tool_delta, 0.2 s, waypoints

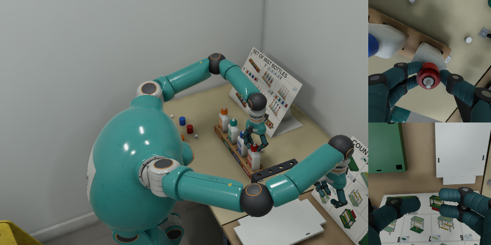R 398 1045 838, 1 100 -1, -37 1 93, 22, tips 0 -20 129, 12 19 131, -12 19 130. L 212 1145 1217, 0 100 0, 71 0 -71, 22, tips 0 20 145, 12 -18 146, -12 -20 146. Base. Camera 2078, -5 63 77, 100 8 0

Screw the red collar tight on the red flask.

R500500500500500500501t500499500i500500500m500500500 L498500500500500558485t500470485i500521491m500525490 B500500500
